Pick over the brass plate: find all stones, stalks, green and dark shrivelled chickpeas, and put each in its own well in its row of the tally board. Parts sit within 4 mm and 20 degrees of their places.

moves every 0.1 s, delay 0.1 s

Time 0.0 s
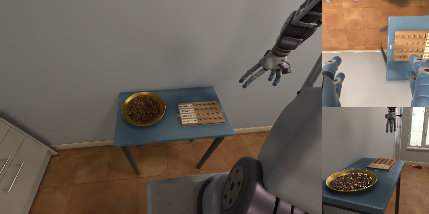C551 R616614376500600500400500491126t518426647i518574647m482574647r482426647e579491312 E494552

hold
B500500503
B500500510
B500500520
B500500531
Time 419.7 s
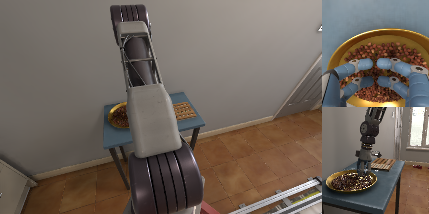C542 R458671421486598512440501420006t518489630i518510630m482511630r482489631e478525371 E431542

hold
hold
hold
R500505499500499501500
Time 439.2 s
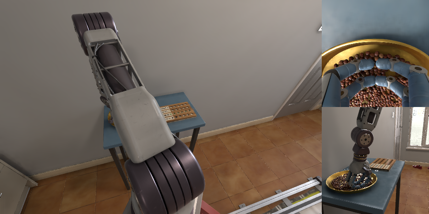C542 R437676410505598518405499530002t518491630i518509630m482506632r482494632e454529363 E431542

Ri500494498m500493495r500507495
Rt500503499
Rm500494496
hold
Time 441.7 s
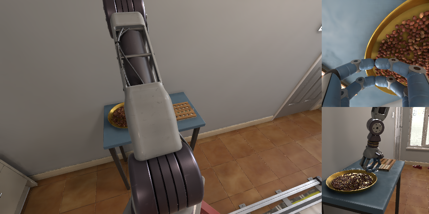C542 R468666415505598518405499530001t518491630i518508630m482506631r482494631e477518367 E431542

R550498509
R551499510
R551500510
R551500509
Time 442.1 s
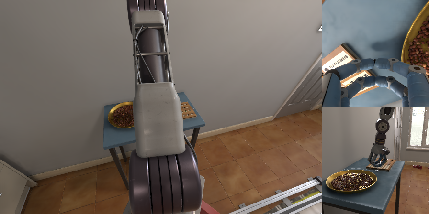C542 R493666419505598519404500530000t518491630i518508630m482506631r482494631e493517369 E431542

R551500509
R551501510
R551502509
R551502509
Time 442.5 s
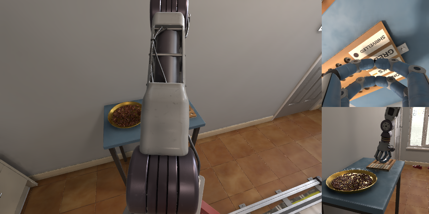C542 R513666423506598519405500530001t518491630i518508630m482506631r482494631e508519371 E431542

R551503509
R550504509
R549506509
R546507508
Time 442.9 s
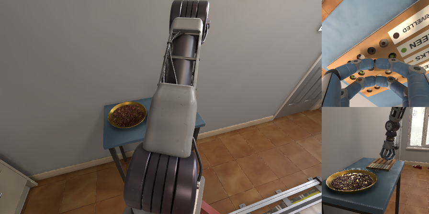C542 R538667427506598519405500530001t518491630i518508630m482506631r482494631e523523371 E431542

R538508507
R528509505
R517508503
R509505501
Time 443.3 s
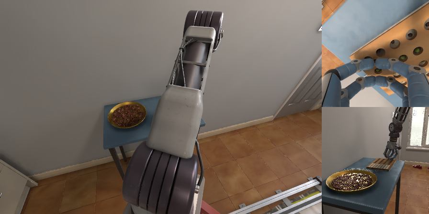C542 R554671430505598518404500530001t518491630i518508630m482506631r482494631e533529371 E431542

R503503501
hold
hold
hold
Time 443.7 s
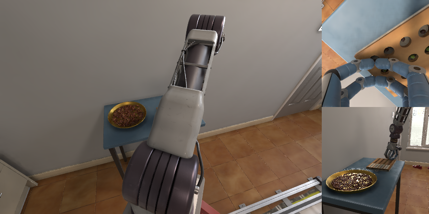C542 R557673430506598519405500530001t518491630i518508630m482506631r482494631e535531371 E431542

Rt500502499i500497498m500496498r500504498
Rt500500501i500499500m500499500r500501500
Rt500499500i500501500m500501500r500499500
hold
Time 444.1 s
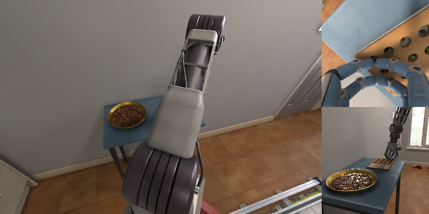C542 R557673430506598519405500530001t518491631i518508631m482506632r482494632e535531371 E431542

Rt500498499i500502499m500501499r500499499
Rt500497500i500503500m500503499r500497499
Rt500499500i500502500m500504499r500496499
hold
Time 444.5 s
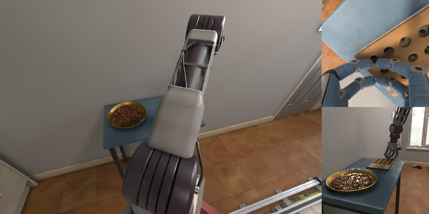C542 R557673430506598519405500530005t518489630i518510630m482508631r482492631e535531371 E431542

hold
hold
R500493500t500497500i500504500m500503500r500497500
R500486500t500493500i500507500m500507500r500493500
R500483499t500490501i500510500m500510500r500490500
